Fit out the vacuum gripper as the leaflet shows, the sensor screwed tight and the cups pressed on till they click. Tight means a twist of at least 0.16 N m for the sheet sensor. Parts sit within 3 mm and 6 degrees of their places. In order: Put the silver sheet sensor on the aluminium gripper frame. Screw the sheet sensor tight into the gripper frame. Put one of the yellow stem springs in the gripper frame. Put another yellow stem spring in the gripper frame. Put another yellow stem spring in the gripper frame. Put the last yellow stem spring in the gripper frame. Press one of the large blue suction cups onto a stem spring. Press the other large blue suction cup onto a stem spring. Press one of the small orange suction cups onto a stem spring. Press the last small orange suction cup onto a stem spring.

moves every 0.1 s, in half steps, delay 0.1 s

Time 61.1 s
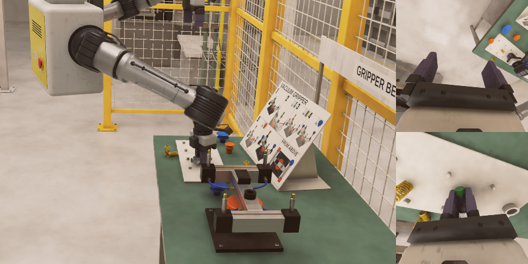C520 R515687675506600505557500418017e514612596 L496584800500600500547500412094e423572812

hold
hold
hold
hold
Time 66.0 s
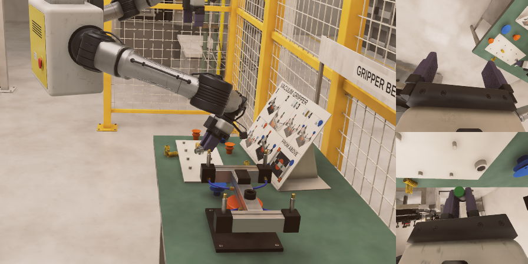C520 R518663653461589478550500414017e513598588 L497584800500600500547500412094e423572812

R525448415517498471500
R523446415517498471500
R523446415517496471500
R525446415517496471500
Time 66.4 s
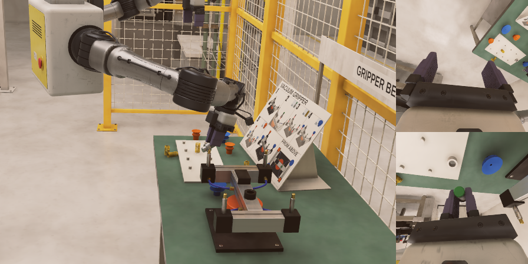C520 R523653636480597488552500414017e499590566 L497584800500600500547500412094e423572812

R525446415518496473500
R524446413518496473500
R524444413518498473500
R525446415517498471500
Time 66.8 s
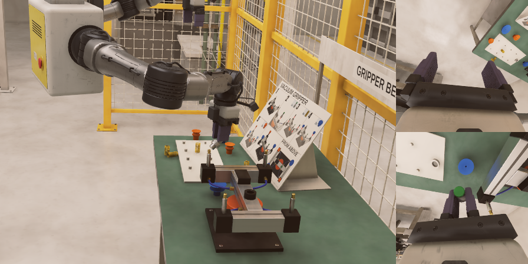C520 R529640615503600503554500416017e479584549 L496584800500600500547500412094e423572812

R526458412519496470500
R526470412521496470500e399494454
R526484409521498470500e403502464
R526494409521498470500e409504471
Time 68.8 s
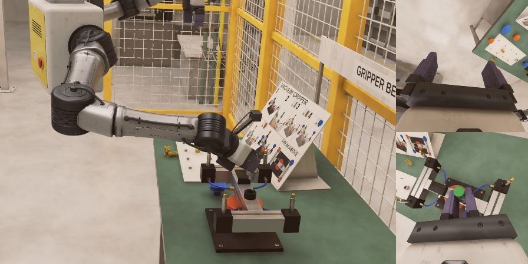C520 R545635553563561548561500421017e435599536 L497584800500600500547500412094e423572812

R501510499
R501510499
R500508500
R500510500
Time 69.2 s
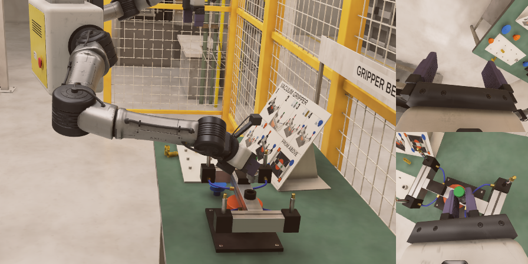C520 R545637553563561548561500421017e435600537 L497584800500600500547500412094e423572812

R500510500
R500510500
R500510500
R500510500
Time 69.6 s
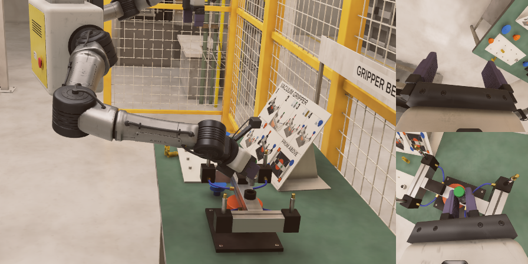C520 R545639553563561548561500421017e435601537 L497584800500600500547500412094e423572812

R500510500
R500508500
R500508500
R500510500
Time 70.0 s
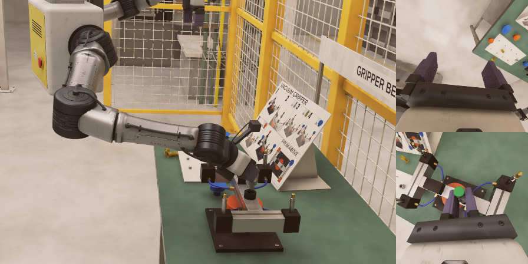C520 R545641553563561548561500421017e436601537 L497584800500600500547500412094e423572812

R500510500
R500510500
R500510500
R500510500
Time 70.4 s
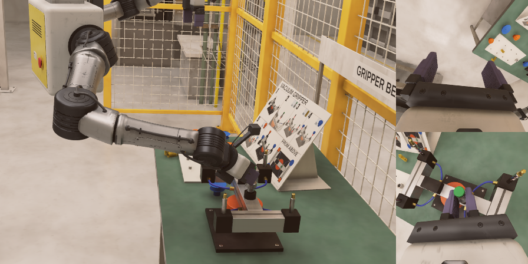C520 R545643553563561548561500421017e436602537 L497584800500600500547500412094e423572812

R500510500
R500508500
R500508500
hold
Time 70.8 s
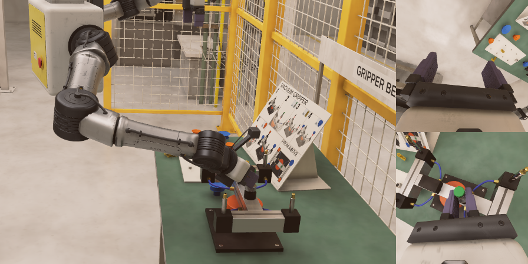C520 R545646553563561548561500421017e436603537 L497584800500600500547500412094e423572812

hold
R500500500
hold
hold
hold
R500502500500500500517
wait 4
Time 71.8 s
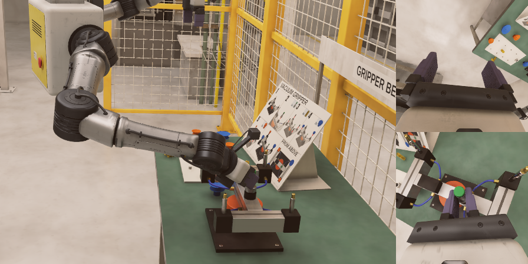C520 R545646553563561548561500421025e436603537 L497584800500600500547500412094e423572812

hold
R500494500
R500462500
R500432500498498504500
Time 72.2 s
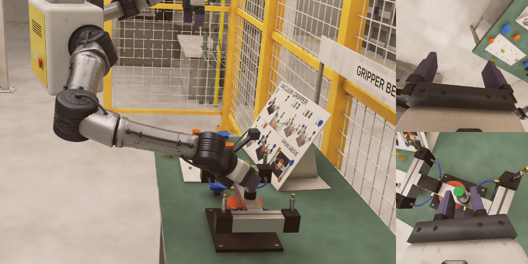C520 R545645553563561548561500421034e436602537 L497584800500600500547500412094e423572812

R500438500491494514500
R501464501482492522500
R503486503477490526500
R503498503477490526500
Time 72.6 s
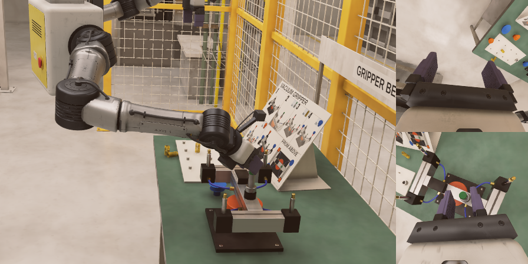C520 R545634553553572545565500424034e440592536 L497584800500600500547500412094e423572812

R501504501477490526500
R500504500475490526500
R501502501475490526500
R501502501476490524500
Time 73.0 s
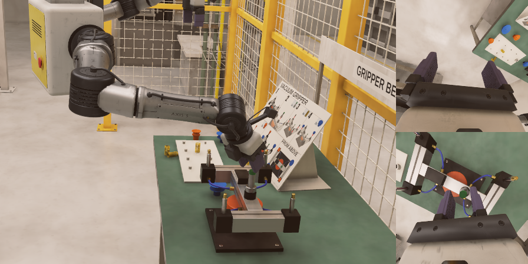C520 R546634553535587534570500429034e449586537 L497584800500600500547500412094e423572812

R500504500475490523500
R500504500473490524500
R500502500473492524500
R501502499473490521500
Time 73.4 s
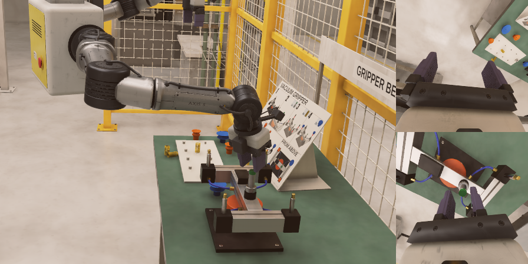C520 R546635553516597519575500434034e458583539 L496584800500600500547500412094e423572812

R501504499473490521500
R500510500475492520500
R500522500484494512500
R500534500
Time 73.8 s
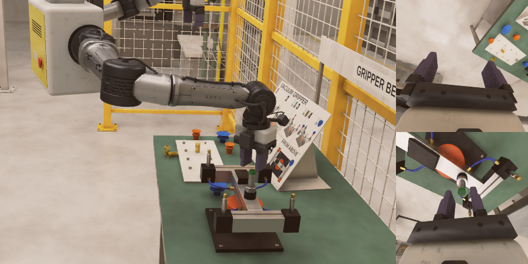C520 R546637553501600500579500439034e465582542 L497584800500600500547500412094e423572812

R500536500e507508502
R500532500e506508500
R500526500500500500500e506504500
R500520500e504500502
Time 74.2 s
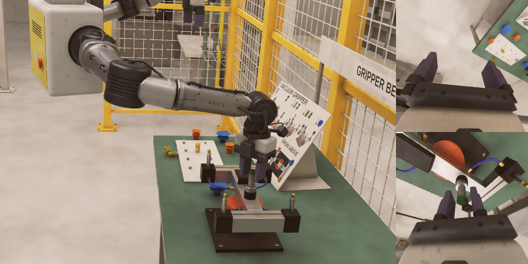C520 R546644553500600500580500440034e466583542 L496584800500600500547500412094e423572812

R500512500e501500501
Re500500500
hold
R500500500500500500466
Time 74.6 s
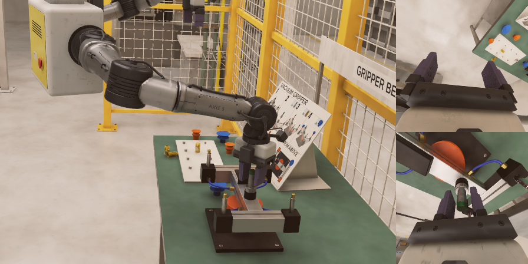C520 R546646553500600500580500440034e466583542 L497584800500600500547500412094e423572812

hold
hold
hold
hold
hold
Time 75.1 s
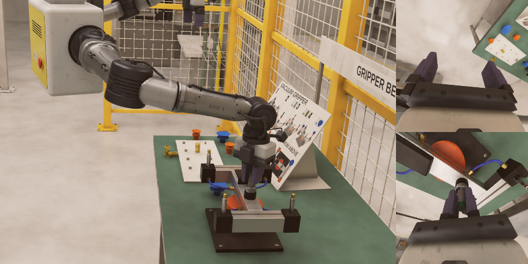C520 R546646553500600500580500440018e466583542 L496584800500600500547500412094e423572812

hold
hold
R500502500500520500500
R500504500500556500500
R500504500500584500500
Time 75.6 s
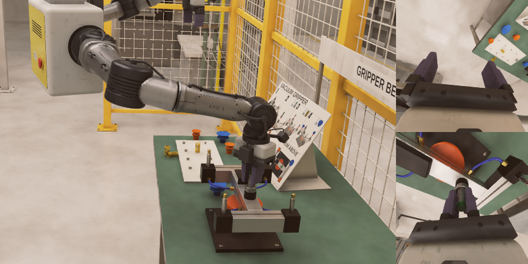C520 R546646553500600500567500426017e466583542 L497584800500600500547500412094e423572812

R500506500500592500500
R500504500500594500500
R500506500500592500500
R500504500500592500500
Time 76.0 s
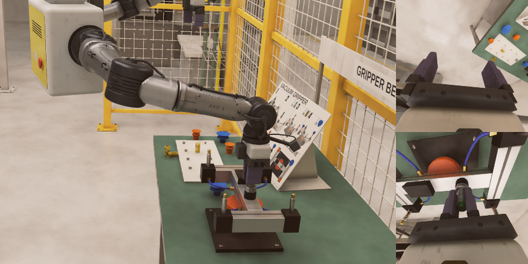C520 R546646553500600500506500400017e467583542 L497584800500600500547500412094e423572812

R500504500500594500500
R500506500500594500500
R500504500500592500500
R500504500500592500500
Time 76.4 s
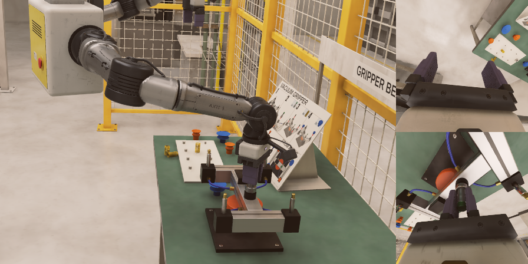C520 R546646553500600500441500419017e467582542 L497584800500600500547500412094e423572812

R500504500500594500500
R500504500500594500500
R500506500500592500500
R500506500500592500500
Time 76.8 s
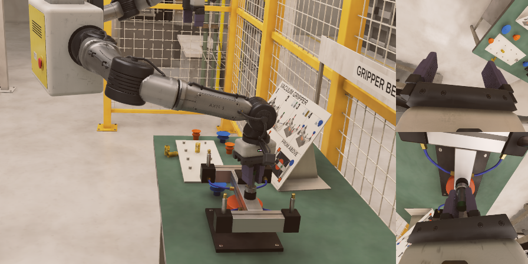C520 R546646553500600500403500474017e467581542 L497584800500600500547500412094e423572812

R500506500500594500500
R500504500500594500500
R500504500500594500500
R500506500500592500500
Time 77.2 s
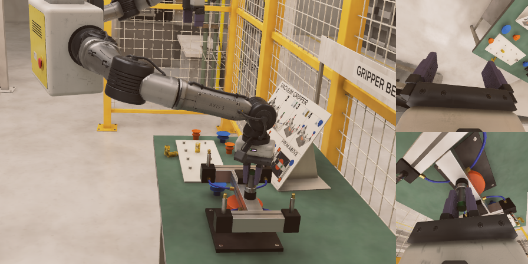C520 R546646553500600500409500541017e467581543 L497584800500600500547500412094e423572812

R500506500500592500500
R500506500500590500500
R500506500500562500500
R500506500500526500500
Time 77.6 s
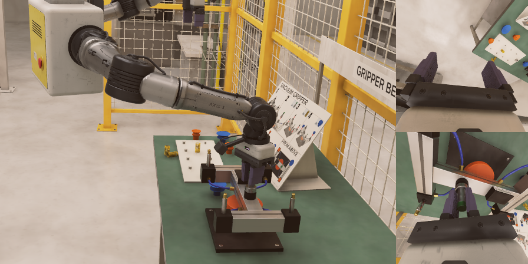C520 R546646553500600500447500585017e467580543 L497584800500600500547500412094e423572812

hold
R500506500500502500500
hold
R500500500500500500500
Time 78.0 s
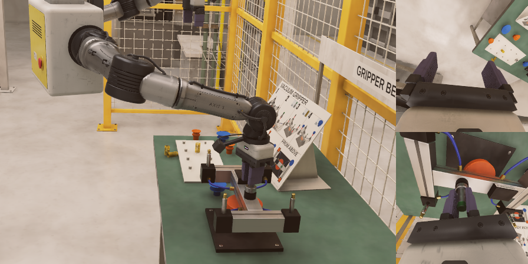C520 R546646553500600500450500586017e467580543 L497584800500600500547500412094e423572812

hold
hold
hold
R500500500500500500515
R500500500500500500510
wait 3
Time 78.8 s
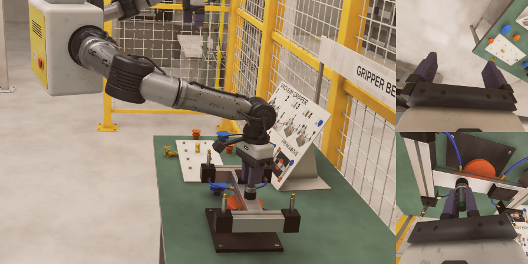C520 R546646553500600500450500586024e467580543 L497584800500600500547500412094e423572812

hold
hold
R500502500500472500500
R500504500500430500500
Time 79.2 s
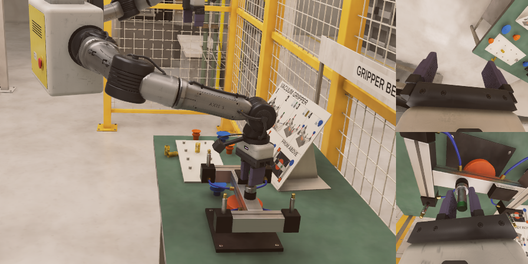C520 R546646553500600500443500582027e467580543 L497584800500600500547500412094e423572812

R500504500500404500500
R500502500500396500500
R500500500500394500500
R500500500500392500500
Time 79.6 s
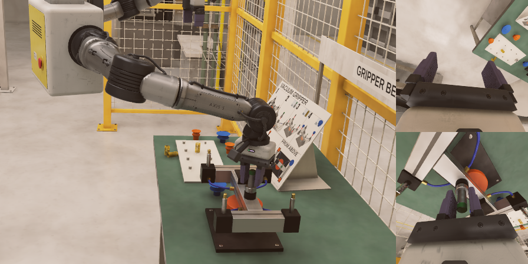C520 R546647553500600500402500522027e467580543 L497584800500600500547500412094e423572812

R499500499500392500500
R499500499500394500500
R500500500500394500500e501506499
R501500501500394500500
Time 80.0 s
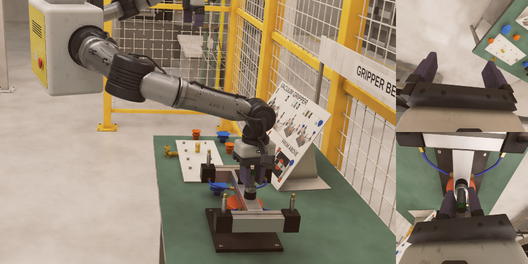C520 R546647553500600500416500446027e467580543 L497584800500600500547500412094e423572812

R501500501500394500500
R500500500499394501500
R499500499500394500500
R500500500500394500500
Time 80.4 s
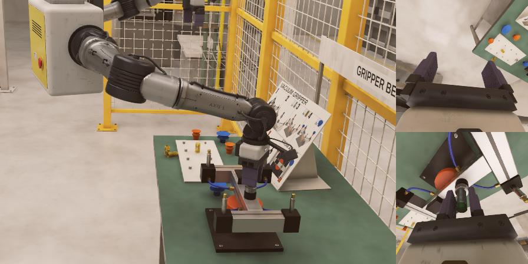C520 R546647553500600500479500402027e467580543 L497584800500600500547500412094e423572812

R500500500500394500500
R500500500500394500500e501506499
R500500500500394500500
R500500500500394500500
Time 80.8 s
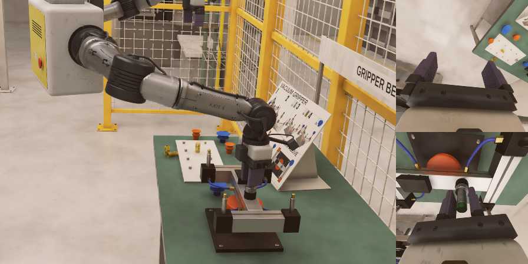C520 R546647553500600500563500422027e467581543 L496584800500600500547500412094e423572812

R500500500500394500500
R501500499500394500500
R500500500500394500500
R500500500500394500500
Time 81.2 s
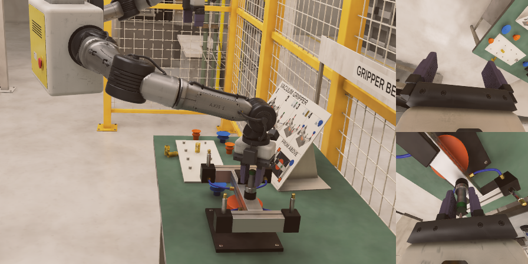C520 R546647553500600500598500480027e467580543 L497584800500600500547500412094e423572812

R500500500500394500500e499504499
R500500500500394500500
R500500500500394500500
R500500500500394500500
